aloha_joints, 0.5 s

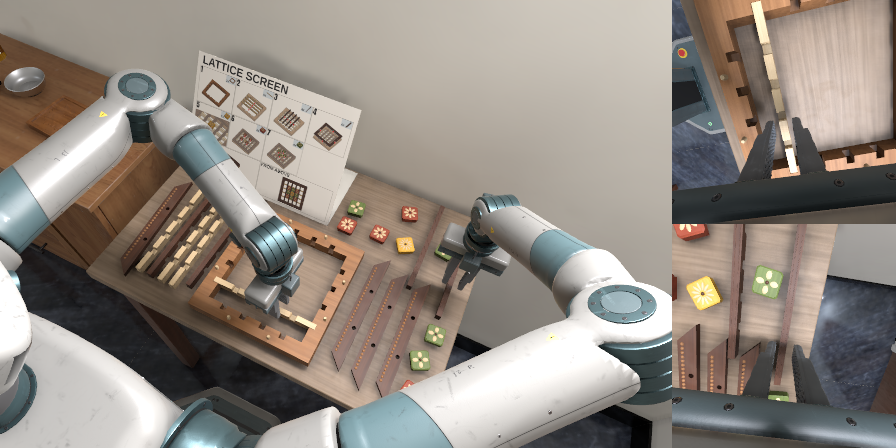R joints -65 134 35 94 -71 54 -146, 617 -410 58, 0 0 -100, -1 -100 0, 25. L joints 90 3 -104 116 -97 78 20, 397 -86 51, 0 0 -100, 100 -7 0, 25. Torso joints 703. Base. Camera 98 -303 940, 51 18 -84, 41 -91 5
[1.562, 0.048, -1.813, 2.030, -1.689, 1.358, 0.351, 0.20, -1.127, 2.337, 0.610, 1.638, -1.245, 0.949, -2.554, 0.19, 0.703, 0.000, 0.000, 0.000]

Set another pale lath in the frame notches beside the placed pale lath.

[1.648, 0.339, -1.853, 2.250, -1.680, 1.325, -0.381, 0.15, -1.134, 2.337, 0.610, 1.635, -1.248, 0.943, -2.554, 0.19, 0.707, 0.000, 0.000, 0.000]
